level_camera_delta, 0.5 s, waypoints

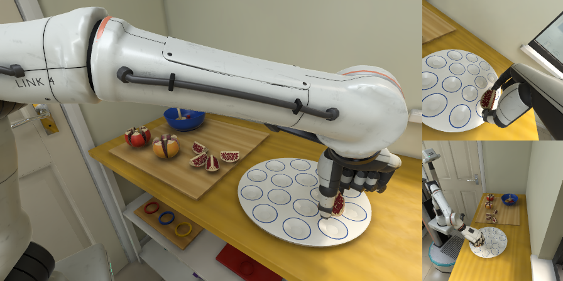R 234 364 357, -1 100 1, 69 0 72, 37, tips 22 27 176, 21 106 178, 9 64 89, -14 61 79, -31 60 72. Base. Camera 452, -4 48 88, 100 9 0

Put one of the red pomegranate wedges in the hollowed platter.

R508508488499500499484t501507499i501493499m500499501r500500500l501500500 B500500500
